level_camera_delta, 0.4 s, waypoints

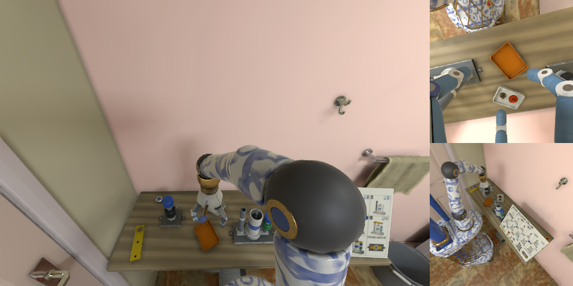R -16 576 364, 1 100 0, -75 1 66, 91, tips 0 -58 146, 44 25 147, -44 25 147. Base. Camera 775, 0 55 83, 100 0 0

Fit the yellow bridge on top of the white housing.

R410550480500532501473t500514499i488494492m513493492 B500501500
